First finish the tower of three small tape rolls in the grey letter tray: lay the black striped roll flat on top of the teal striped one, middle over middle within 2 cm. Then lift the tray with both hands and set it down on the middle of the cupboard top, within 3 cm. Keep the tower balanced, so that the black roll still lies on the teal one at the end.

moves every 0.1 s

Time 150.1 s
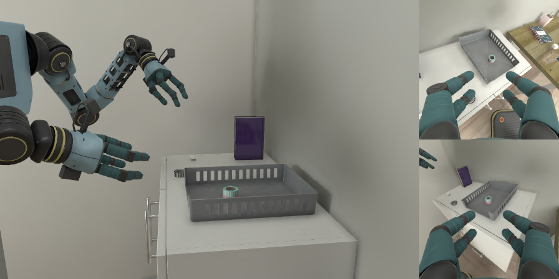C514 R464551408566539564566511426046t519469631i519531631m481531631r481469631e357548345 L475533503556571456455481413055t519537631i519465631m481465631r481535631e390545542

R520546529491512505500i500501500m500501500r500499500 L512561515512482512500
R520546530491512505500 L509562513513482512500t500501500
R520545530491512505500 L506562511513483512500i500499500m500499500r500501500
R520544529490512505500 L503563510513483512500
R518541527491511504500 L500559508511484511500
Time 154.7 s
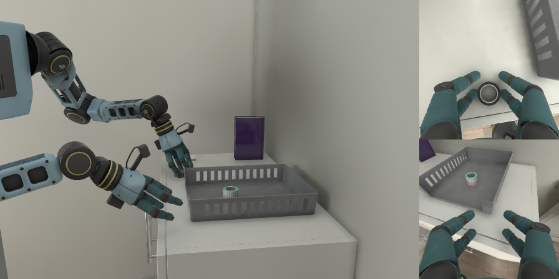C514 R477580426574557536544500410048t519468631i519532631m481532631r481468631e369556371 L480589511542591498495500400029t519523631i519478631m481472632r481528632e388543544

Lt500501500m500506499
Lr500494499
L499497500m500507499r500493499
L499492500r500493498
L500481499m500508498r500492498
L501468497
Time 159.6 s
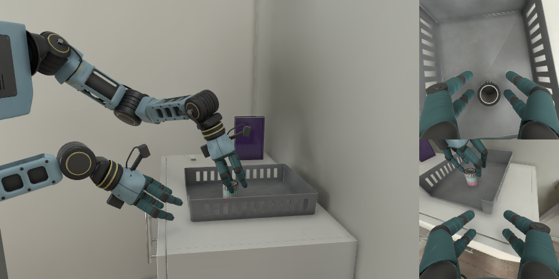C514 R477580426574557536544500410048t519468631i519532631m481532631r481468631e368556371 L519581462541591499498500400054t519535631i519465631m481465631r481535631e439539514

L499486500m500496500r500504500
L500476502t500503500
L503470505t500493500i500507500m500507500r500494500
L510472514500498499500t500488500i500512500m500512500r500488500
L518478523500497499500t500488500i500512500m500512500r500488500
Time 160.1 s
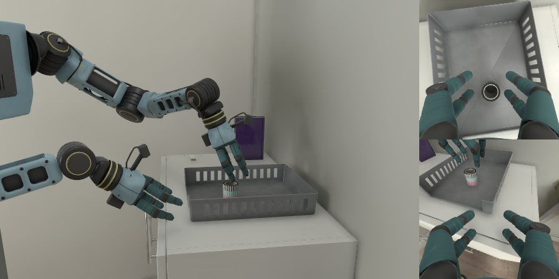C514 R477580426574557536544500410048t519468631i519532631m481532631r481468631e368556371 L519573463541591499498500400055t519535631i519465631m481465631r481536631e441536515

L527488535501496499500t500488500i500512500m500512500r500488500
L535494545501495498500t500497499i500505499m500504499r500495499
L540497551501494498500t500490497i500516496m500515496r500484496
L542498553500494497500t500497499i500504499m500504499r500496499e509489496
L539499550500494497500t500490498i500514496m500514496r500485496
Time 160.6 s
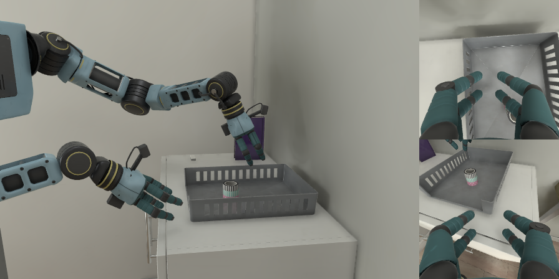C514 R477580426574557536544500410048t519468631i519532631m481532631r481468631e368556371 L535569482543590502505500400020t519519629i519483629m481482629r481517629e444530516

L534501544500494497500t500501502i500497502m500498502r500503502
L524503532501495497500t500497499i500507498m500507498r500492498
L515505520501496498500t500504502i500494503m500494503r500506503
L507504510i500495502r500505502
Li500494502
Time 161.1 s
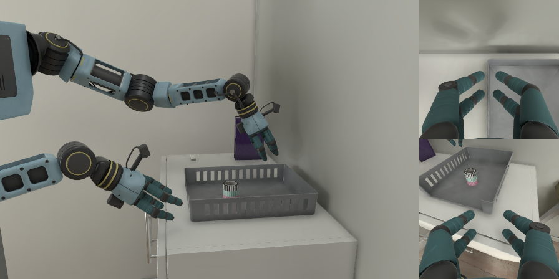C514 R477580426574557536544500410048t519468631i519532631m481532631r481468631e368556371 L545571494545589505512500401017t519518630i519485630m481484630r481515630e447527513

L499500501
Lr500502500
hold
hold
R502501501 L499502499
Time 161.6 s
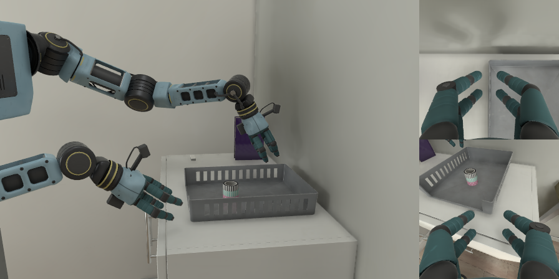C514 R477580426574557536544500410048t519468631i519532631m481532631r481468631e368556371 L546571495545589506512500401024t519520631i519480631m481480631r481520631e447527514

R506503503 L499507499
R514507507 L499516500
R520511510500500501500 L499523501
R523512512 L499526501
R521511511t500505500i500495500m500495500r500505500 L499524500t500495500i500505500m500505500r500495500
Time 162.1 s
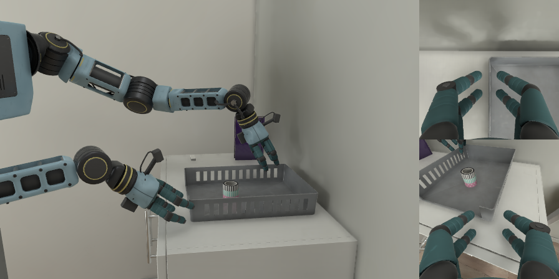C514 R484584429573558536544500410048t519468631i519532631m481532631r481468631e374553376 L546578495545589506512500401024t519520631i519480631m481480631r481520631e447529512

R516508508t500506499i500491499m500491499r500509499 L499518499t500494498i500509497m500509497r500491497
R511505505t500504500i500496500m500496500r500504500 L499512500t500496500i500504500m500504500r500495500
Rt500508499i500489498m500489498r500511498 L498506500t500493498i500510497m500510497r500489497
Rt500500501i500501500m500501500r500499500 Lt500501501i500498501m500499501r500501501
Rt500499500 L498500499t500501501i500498501
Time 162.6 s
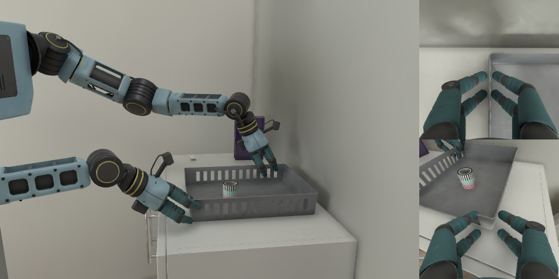C514 R489586431573558536544500410032t519475631i519524630m481524630r481476630e378551379 L546584495545589506512500401009t519514630i519488630m481488630r481512630e447530511

R499499500t500504500i500497501m500497501r500503501 Lt500497501i500501501m500502501r500498501
Ri500496501m500496501r500504501 Lt500496500i500503501m500503501r500497501
Rt500505500 Lt500495500
Rt500505500i500495500m500495500r500505500 Lt500495500i500504500m500504500r500495500
Rt500505500i500499500m500494500r500506500 Lt500495500i500505500m500505500r500495500
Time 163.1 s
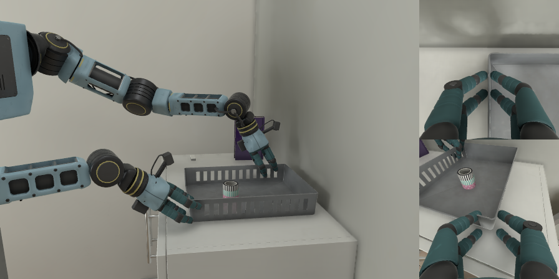C514 R489586431573558536544500410024t519480631i519521632m481520631r481480631e378550380 L546584495545589506512500401002t519509631i519490631m481491631r481509631e447530511

Rt499500500m500494500r500506500 Lt500495500i500505500m500505500r500497500
Rt500499500m500495500r500505500 Lt500499499i500501499m500501499r500498499
Rm500494500r500506500 Lt500492495i500513493m500513493r500486492
Rm500494500r500506500 Lt500484490i500524485m500524485r500474484
Rm500494500r500506500 Lt500479488i500531480m500530480r500469479
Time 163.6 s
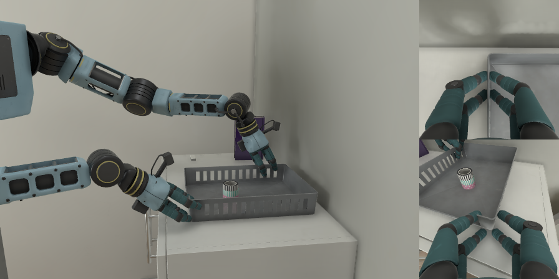C514 R489586431573558536544500410026t519480631i519522632m481511631r481489631e379551380 L546584495545589506512500401000t519506630i519493630m481494630r481507630e447530511

Rm500494500r500506500 Lt500481489i500530480
Rm500494500r500506500
Rt500504499i500493498m500495498r500505498
Rt500513495i500480493m500484491r500516491
Rt500520491i500470485m500474482r500526482
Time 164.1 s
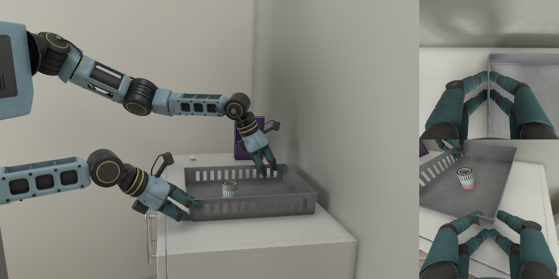C514 R489586431573558536544500410021t519482631i519519631m481506630r481495630e378551380 L546584495545589506512500401000t519505630i519493630m481494630r481506630e447530511

Rt500522490i500468483m500471480r500529480
hold
hold
R498496500 L498495500
R497492500 L498491500
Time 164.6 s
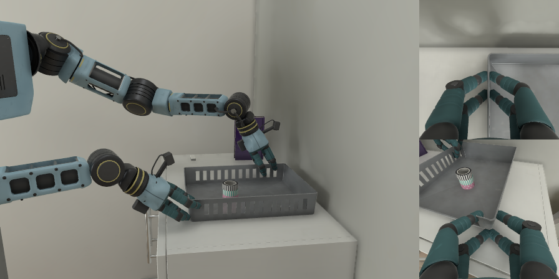C514 R489586431573558535543500410018t519483630i519518630m481505630r481495630e379551380 L546583495545589506512500401000t519505630i519493630m481494630r481506630e447530511

R497484501e500500500 L498484501
R497479502 L498479503
R496476507500499499500 L497476508
R496477513 L496477513
R494481521e506496505 L495481521
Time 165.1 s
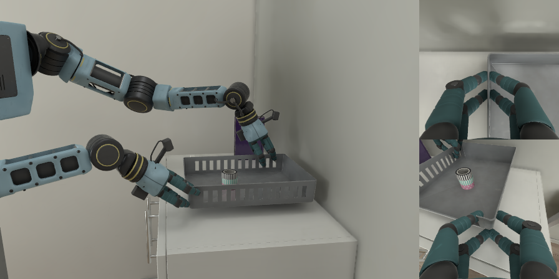C514 R488578434574558535543500410018t519483630i519518630m481505630r481495630e379551381 L545576498545589506512500401000t519505630i519493630m481494630r481506630e446528514

R493487528e508493506 L494486528
R492492536e511491507 L492492537
R491496541e514488508 L491496542
R490499542e518483506 L491499542
R491502539e521479503 L492501539
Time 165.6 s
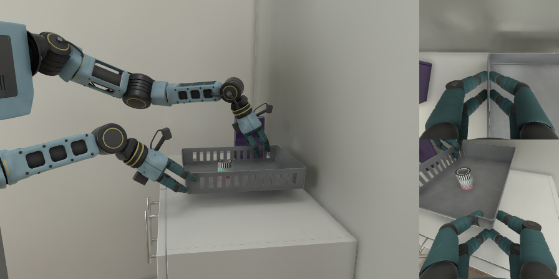C514 R486576450574558534543500409018t519483630i519518630m481505630r481495630e383547384 L543574513545589505512500401000t519505630i519493630m481494630r481506630e443527523

R492507531e520478501 L493506532
R494513524e518479502 L494512524
R495517515e514482502 L495517516
R496519509e512485503 L496519510
R497518504e509489502 L497518505
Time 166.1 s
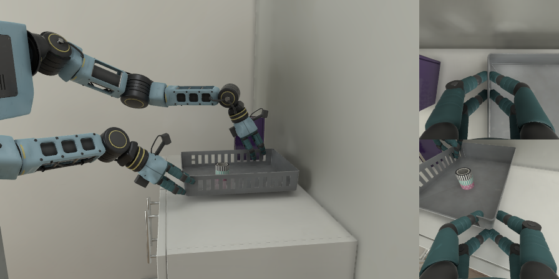C514 R485583458574558535543500410018t519483630i519518630m481505630r481495630e390539385 L542580522545589505512500401000t519505630i519493630m481494630r481506630e440527527

R497515501e507492502 L498515502
R497510500e505494501 L498510500
R497507499e503495501 L498506499t500482491m500529480
Re502497501 L498503500
hold
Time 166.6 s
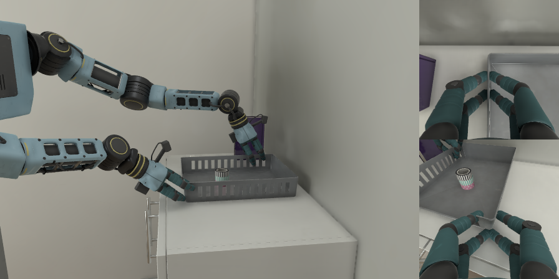C514 R484587459574558535543500410018t519483630i519518630m481505630r481495630e391537386 L541584522545589506512500401000t519505630i519493630m481494630r481506630e440528526

R498500499i501469484
Ri501469484
Ri501469484
Ri501469484
Rt500511496i501483494m500485492r500515492 Lt500491496i500516492m500516492r500484492
Rt499500500i500501500m500501500r500501500 Lt500499500i500499500m500499500r500499500
Rt500498500i500502500m500502500r500498500 Lt500502500i500498500m500498500r500502500
Rt500496500i500504500m500504500r500496500 Lt500504500i500496500m500496500r500504500
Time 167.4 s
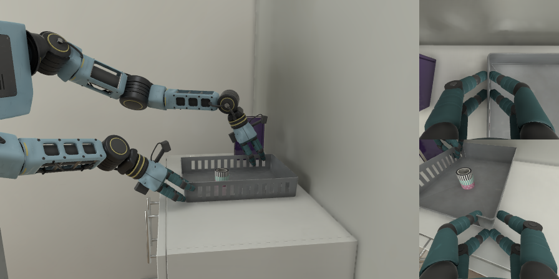C514 R484587459574558535543500410024t519480631i519520631m481508631r481493631e391537386 L541584522545589506512500401001t519507631i519490631m481491631r481508631e440528526

R499500499t500490500i500510500m500515500r500484500 Lt500507500i500494500m500494500r500507500
Rt500487500i500513500m500518500r500481500 Lt500508500i500493500m500493500r500507500
Rt499491500i500507500m500516500 Li500496500m500495500r500505500
Rt499500500i500500501r500490500 Lt500502500i500499500m500498500r500502500
Ri500497500m500505500
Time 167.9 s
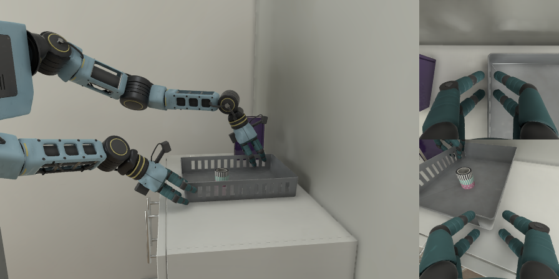C514 R484587459573558536544500410044t519469631i519530631m481525631r481475631e391537385 L541584522545589506512500401014t519515631i519485631m481485631r481515631e440528526

hold
R497498499t500496500i500504500m500506500r500494500 L499496499t500505500i500495500m500495500r500505500
R494496497e503496493 L498490499
R487492494e507489482 L498478499
R479487490e511478470 L498464499
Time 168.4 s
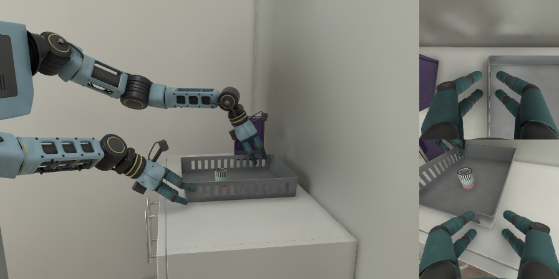C514 R482585458574557536544500410048t518468631i519532631m481531631r481469631e392536383 L541581522545589506512500401023t519520631i519480631m481481631r481519631e440528527

R471481485t500490500i500511500m500511500r500489500e512470462 L495456499t500511500i500489500m500489500r500511500
R465474481e508470457 L488455499e494491515
R463469481 L478461498
R466469483 L467467496t500503500i500496500
R473473487 L464474495
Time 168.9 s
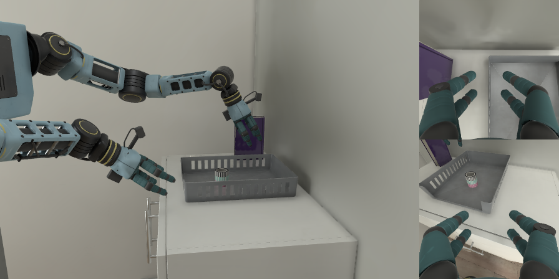C514 R469575451574557536544500410067t518458631i519542631m481541631r481459631e394526366 L534564522546589506512500401043t519530631i519470631m481470631r481530631e436523535

R481480491 L469481495
R488487495 L478488496
hold
hold
hold
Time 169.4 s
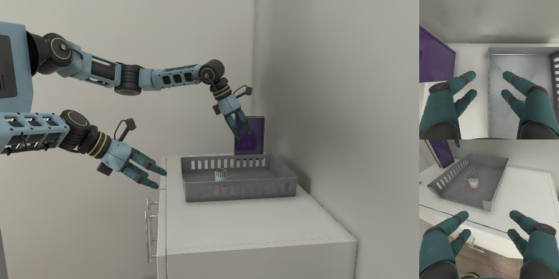C514 R465570449574558536544500410067t518458631i519542631m481542631r481458631e393524361 L528561520545589506512500401044t519530631i519470631m481470631r481530631e431519542

R498499499
hold
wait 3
R499499500 L498499500
L498499501
hold
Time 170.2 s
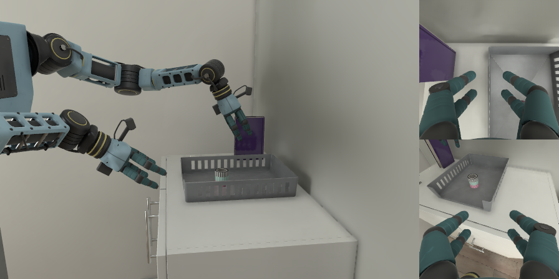C514 R465570449573558536544500410067t518458631i519542631m481542631r481458631e393524361 L528561521545589506512500401044t519530631i519470631m481470631r481530631e431519542

hold
hold
hold
hold
hold
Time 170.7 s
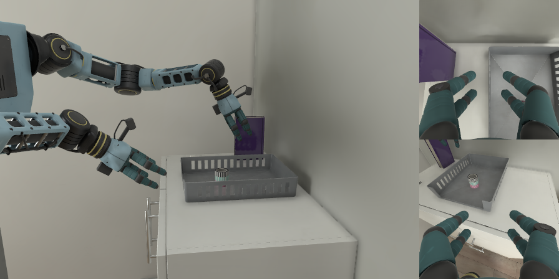C514 R465570449573558536544500410067t518458631i519542631m481542631r481458631e393524361 L528561521545589506512500401044t519530631i519470631m481470631r481530631e430519542

hold
hold
hold
hold
hold
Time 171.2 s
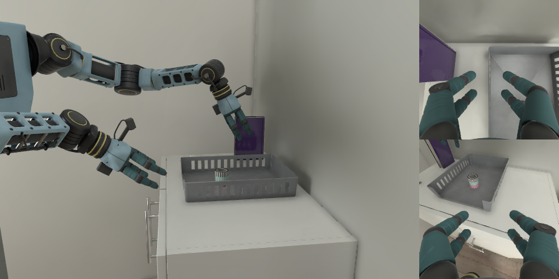C514 R465570449573558536544500410067t518458631i519542631m481542631r481458631e393524361 L528561521545589506512500401044t519530631i519470631m481470631r481530631e430519542

done
